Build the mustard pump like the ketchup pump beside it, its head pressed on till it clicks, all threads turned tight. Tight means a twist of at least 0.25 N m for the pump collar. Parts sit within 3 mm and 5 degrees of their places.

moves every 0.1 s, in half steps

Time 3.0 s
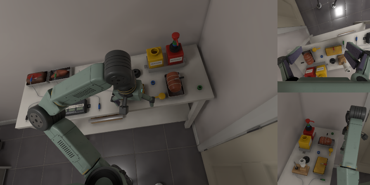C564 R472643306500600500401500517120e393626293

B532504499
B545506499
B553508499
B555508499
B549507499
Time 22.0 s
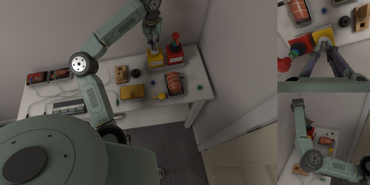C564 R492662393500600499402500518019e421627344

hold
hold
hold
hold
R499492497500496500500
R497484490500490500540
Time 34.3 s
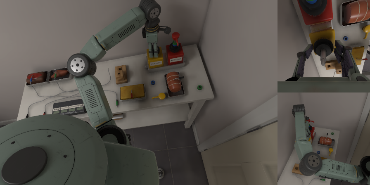C564 R491672393500600500502500400067e418628343

R500500500500394500500e499506504
R499500502500392500500e500500500
R500500500500390500500e500502500
R500500500500390500500
R500502500500394500500e499504502
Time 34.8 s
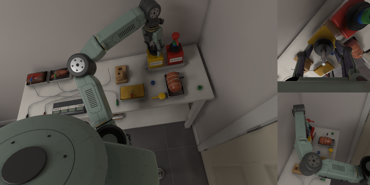C564 R491672393500600500586500449067e418628343

R500500500502392501500e497504501
R500500500502392501500e501496498
R500500500500392500500e500500500
R500500500501392498500
R500500500500392500500e499504502
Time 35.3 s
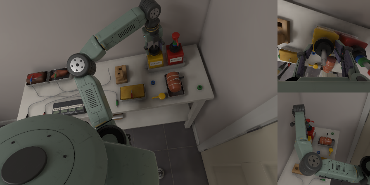C564 R491672393500600500589500546067e418628343

R500498500500394500500
R502500501500394500500e501504503
R500500500500390500500e499504502
R500500500500390500500
R500500500500400500500
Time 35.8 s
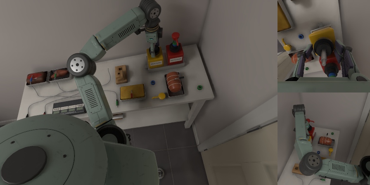C564 R491672393500600500507500600067e418627343

R500498500500440500500
R500500500500480500500
hold
R500500500500500500487
hold
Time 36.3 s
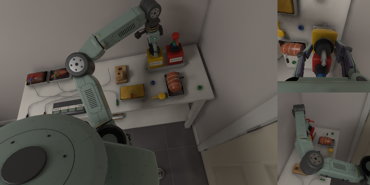C564 R491672393499600500480500598066e418625342

hold
hold
hold
hold
R500500500500544500500
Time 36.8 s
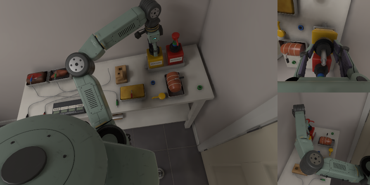C564 R491671393499600500483500599057e418625342

R500500500500588500500e495530513
R500502500500606500500
R500502500500606500500
R500502500500606500500
R500502500498606499500
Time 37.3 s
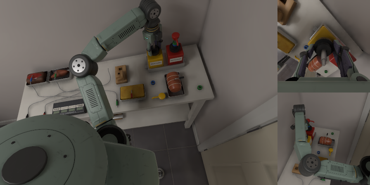C564 R491672393500600501573500568057e418632345

R500502500498606499500
R501502498500606500500
R501502498500606500500
R500502500500608500500
R500502500499604502500e502500501
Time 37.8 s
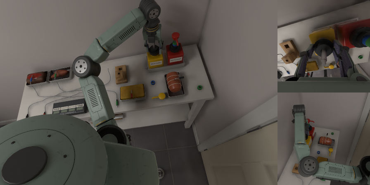C564 R491672393500600501597500476057e418638348

R500502500499606502500
R500502500499606502500
R500502500500608500500e500498500
R500502500500606500500
R500500500500606500500e499506502
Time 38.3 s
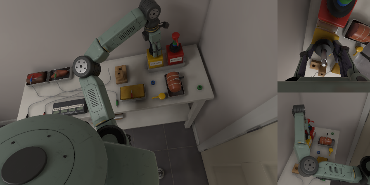C564 R491672393500600500532500405057e418638348

R500502500499606502500e499492496
R500502500500604500500
R498500499500606500500
R500502500500606500500e500498500
R500502500500606500500e499486496
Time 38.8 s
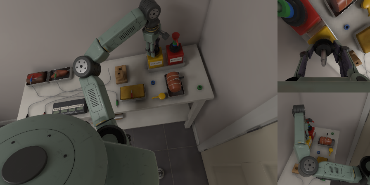C564 R491672393500600500438500422057e418639348

R500500500500606500500
R500502500500606500500e500500500
R500502500500606500500e499494497
R500500500500608500500
R500502500500608500500e502510505
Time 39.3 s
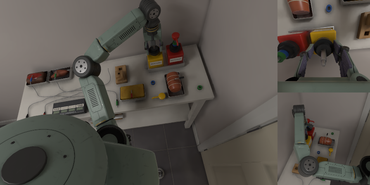C564 R491672393500600500400500510057e418638348

R500502500500606500500e499494497
R500500500500602500500
R500500500500574500500
R500500500500542500510
R500500500502518501500
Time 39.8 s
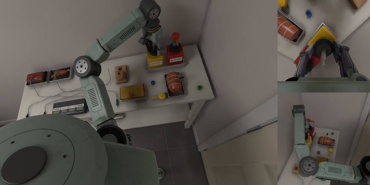C564 R491672393500600500428500569059e418639348

R500500500500506500500
hold
R500500500500492500500
R500500500500454500500
R500500500500414500500
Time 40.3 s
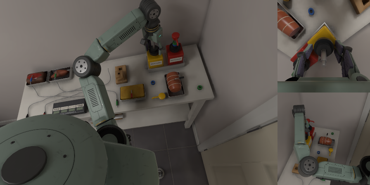C564 R491672393500600500414500551067e418639348

R500500500500396500500
R500500500500394500500
R500500500500390500500e498470487
R500500500500394500500
R500500500500392500500
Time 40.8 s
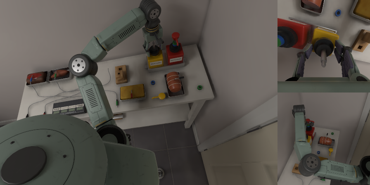C564 R491672393500600500410500455067e418632345

R500500500500394500500
R500500500502390501500e499492496
R500498500502392501500
R500500500501394498500e498502499
R498500499501394498500e497506501
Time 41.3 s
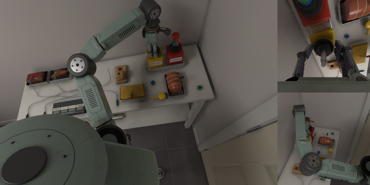C564 R491672393500600500491500400067e418629344

R500502500500394500500
R500500500500390500500e502498501
R500498500500390500500
R500500500500392500500e499504502
R500500500500392500500e499508504
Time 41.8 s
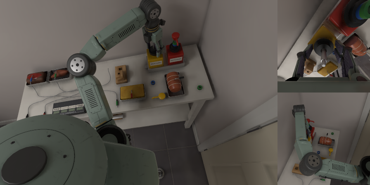C564 R491672393500600500580500440067e418628343

R500500500500392500500e498500499
R500500500500392500500e498502499
R500500500502392501500
R500502500500394500500e499504502
R500500500500392500500e499504502
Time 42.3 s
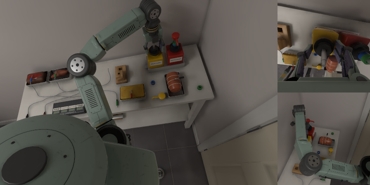C564 R491672393500600500593500536067e418629343

R500500500500390500500e499506502
R500500500500392500500e499504502
R500500500500392500500
R500500500500390500500e500498500
R500498500500392500500e498502499
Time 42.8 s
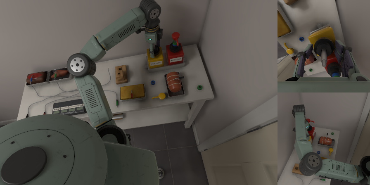C564 R491672393500600500518500598067e418629344

R500500500500400500500
R500500500500436500500
R500500500500478500500
hold
R500500500500500500487
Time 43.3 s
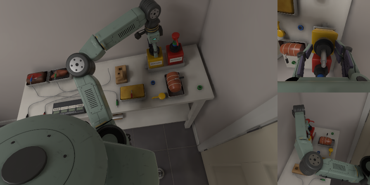C564 R491672393500600500480500598067e418627343

hold
hold
hold
hold
hold
R500500500500546500500
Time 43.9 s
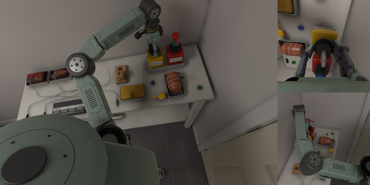C564 R491672393500600500480500598057e418627343

R500502500500590500500
R500502500500604500500
R500502500500606500500
R500502500500608500500
R500502500500606500500e499532515
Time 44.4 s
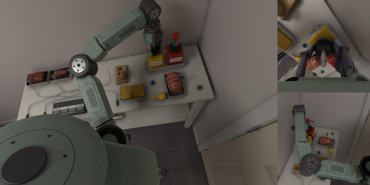C564 R491672393499600500565500576057e418633345

R500502500500608500500
R500502500500606500500
R501502498498606499500
R501500498498606499500e500502500
R500502500500608500500
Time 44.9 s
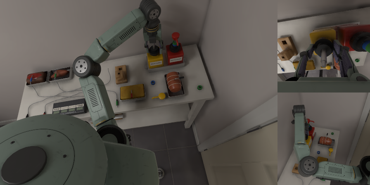C564 R491672393500600500599500487057e418638348

R500500500500608500500
R500500500500606500500e500498500
R500500500500608500500e498488495
R498500499500608500500
R498500499499606502500e501508503
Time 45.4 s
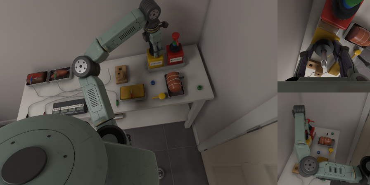C564 R491672393500600501541500409057e417639348

R500502500499606502500e501494498
R500502500499606502500
R500500500500608500500e499504502
R500500500500604500500e499490496
R498500499500608500500
